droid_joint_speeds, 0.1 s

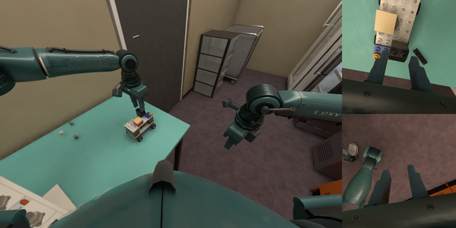R joints 95 67 -101 135 -93 84 33, 320 -242 113, 0 -1 -100, 56 -83 1, 30. L joints 104 27 -110 85 103 -78 15, 517 125 139, 1 0 -100, 63 77 0, 36. Torso joints 290. Base. Head -3 46. Camera 110 -4 499, 70 -4 -72, -5 -100 0

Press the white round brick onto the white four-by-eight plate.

[0.00, 0.01, 0.00, 0.01, 0.00, 0.00, 0.00, 0.73, 0.07, 0.43, 0.00, 0.26, -0.08, -0.05, -0.06, 0.72, 0.000, 0.000, 0.000, 0.00, 0.00, 0.00]
